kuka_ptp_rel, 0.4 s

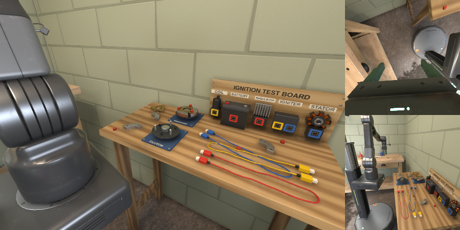R joints -92 23 90 0 67 92, 109 438 238, 0 0 -100, 1 -100 0, 102. Torso joints 475. Camera 39 -382 354, 66 62 -43, 69 -72 1

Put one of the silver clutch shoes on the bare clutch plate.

PTP_REL {A1 7.19, A2 -6.24, A3 10.94, A4 0.04, A5 -4.98, A6 -11.35}
GRIP(42.2)
